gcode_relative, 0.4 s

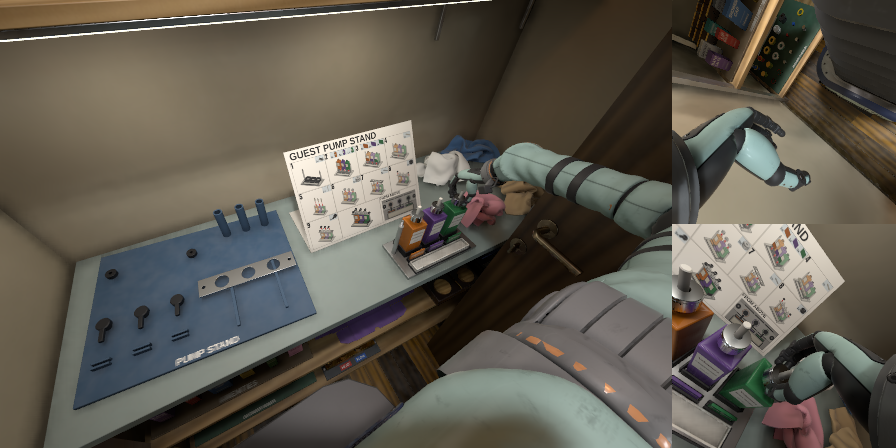R 369 -635 982, -2 0 -100, 99 -14 -1, 26, tips 12 19 104, 20 57 105, 5 59 105. L 23 325 612, -48 23 -85, -86 5 50, 39, tips 13 -4 104, 12 -75 105, 6 -36 62. Base. Head -31 46. Camera 73 -44 1482, 57 -36 -74, -52 -85 1

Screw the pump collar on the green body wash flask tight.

T1 G91 G1 X-0.1 Y1.6 Z-1.1 A0.4 B0.0 C-39.8 S11.7
T2 G91 G1 X0.3 Y0.1 Z-0.2 A0.0 B0.0 C0.0 S39.2
